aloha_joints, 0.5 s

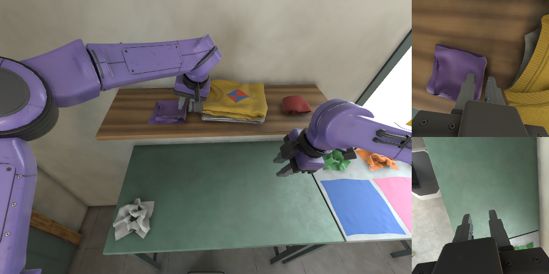R joints 139 70 53 133 -50 -88 -9, 405 -212 323, 17 17 -97, 98 2 18, 30. L joints 126 6 57 71 79 98 -157, 606 66 382, 30 28 -91, 2 -96 -28, 22. Torso joints 839. Base. Head 0 48. Camera 129 0 754, 67 0 -74, 0 -100 0
[2.198, 0.105, 1.000, 1.244, 1.381, 1.715, -2.738, 0.23, 2.420, 1.230, 0.923, 2.315, -0.872, -1.529, -0.161, 0.32, 0.839, 0.000, 0.000, 0.000, 0.000, 0.837]

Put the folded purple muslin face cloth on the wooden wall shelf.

[2.250, 0.238, 1.059, 1.274, 1.451, 1.751, -2.657, 0.19, 2.420, 1.229, 0.923, 2.314, -0.872, -1.529, -0.161, 0.32, 0.839, 0.000, 0.000, 0.000, 0.000, 0.836]
